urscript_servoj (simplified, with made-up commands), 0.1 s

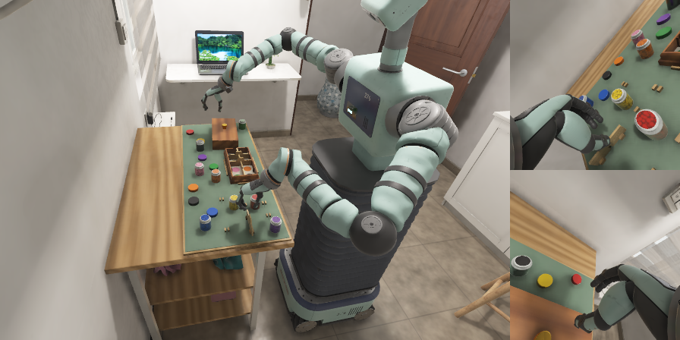R joints 67 90 -77 102 72 -59 88, 525 -447 147, 0 0 -100, 91 -42 0, 50, tips 12 8 105, 20 71 105, 5 71 105. L joints 52 48 -60 119 56 -94 100, 464 116 77, -1 -2 -100, -99 11 0, 21, tips 13 -23 105, 20 -56 106, 5 -56 106. Torso joints 251. Base. Camera 617 729 695, -20 -77 -60, -98 21 6
right: servoj([1.1754, 1.5703, -1.3477, 1.7886, 1.2528, -1.0305, 1.5345])
right: rq_move(97)
right: set_thumb([0.012, 0.008, 0.105])
right: set_index([0.020, 0.071, 0.105])
right: set_middle([0.005, 0.071, 0.105])
left: servoj([0.9019, 0.8431, -1.0511, 2.0762, 0.9755, -1.6450, 1.7502])
left: rq_move(188)
left: set_thumb([0.013, -0.023, 0.105])
left: set_index([0.020, -0.056, 0.106])
left: set_middle([0.005, -0.056, 0.106])
set_torso([0.251])
set_base([0.000, 0.000, 0.0000])

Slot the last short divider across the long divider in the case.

right: rq_move(96)
right: set_middle([0.005, 0.070, 0.105])
left: servoj([0.8734, 0.8608, -1.0396, 2.0814, 0.9709, -1.7138, 1.8451])
left: rq_move(186)
left: set_thumb([0.013, -0.022, 0.105])
left: set_index([0.020, -0.057, 0.106])
set_base([0.000, 0.000, -0.0003])
